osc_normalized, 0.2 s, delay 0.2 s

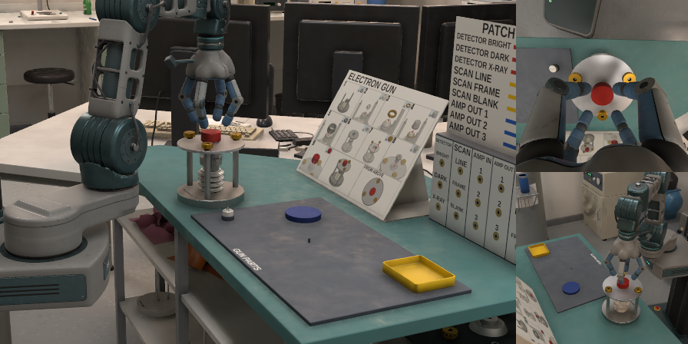R 410 388 198, 0 0 -100, 48 88 0, 57, tips 0 -38 158, 38 0 158, 0 38 158, -38 0 158. Base. Camera 217 -1446 625, 16 94 -29, 99 -16 2

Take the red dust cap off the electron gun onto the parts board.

[0.000, 0.001, -0.038, 0.000, 0.000, 0.000, 0.30, 0.000, 0.000, 0.000, 0.000, 0.000, 0.000, 0.000, 0.000, 0.000, 0.000, 0.000, 0.000, 0.000, 0.000, 0.000]
